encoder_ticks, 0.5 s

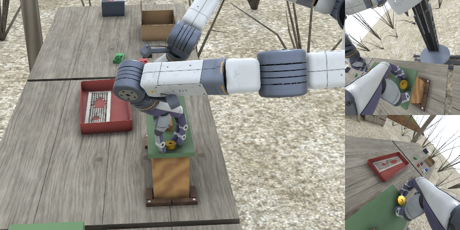R joints 108 15 -121 83 84 -93 134, 611 -144 164, 0 -1 -100, 34 -94 1, 37, tips 15 21 124, 24 73 126, 6 73 126, -10 40 63, -22 40 56. L joints 96 18 -112 44 143 -95 -113, 613 149 164, -1 0 -100, 69 72 0, 37, tips 16 -20 124, 24 -72 126, 6 -73 125, -10 -40 62, -21 -39 57. Torso joints 722. Base. Camera 679 1350 850, -5 -89 -45, -100 7 -1
3274,2220,672,2992,3000,993,3575,37,15,21,124,24,73,126,6,73,126,-10,40,63,-22,40,56,3136,2258,771,2544,3673,969,765,37,16,-20,124,24,-72,126,6,-73,125,-10,-40,62,-21,-39,57,722,0,0,2048

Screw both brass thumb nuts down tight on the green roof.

3331,2421,635,3220,2777,1389,3044,37,15,20,124,23,73,126,6,73,126,-10,40,66,-21,39,59,3228,2505,733,2992,3515,1540,1545,37,15,-20,124,24,-72,126,6,-73,125,-10,-40,65,-22,-39,59,721,0,0,2048
